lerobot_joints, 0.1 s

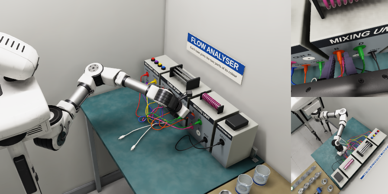R joints -40 106 89 104 116 71 -73, 870 -111 136, 69 1 -72, 1 -100 -1, 24. Torso joints 574. Base. Camera 150 -954 1028, 40 71 -58, 87 -49 0
{"j1.pos": -40.1, "j2.pos": 106.0, "j3.pos": 88.8, "j4.pos": 104.4, "j5.pos": 115.9, "j6.pos": 70.7, "j7.pos": -72.7, "grip.pos": 21, "t1.pos": 574.4, "forward.pos": 0.0, "left.pos": 0.0, "turn_left.pos": 0.0}

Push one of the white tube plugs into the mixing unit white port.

{"j1.pos": -40.2, "j2.pos": 106.1, "j3.pos": 88.7, "j4.pos": 104.5, "j5.pos": 115.7, "j6.pos": 70.7, "j7.pos": -72.7, "grip.pos": 21, "t1.pos": 574.4, "forward.pos": 0.0, "left.pos": 0.0, "turn_left.pos": 0.0}
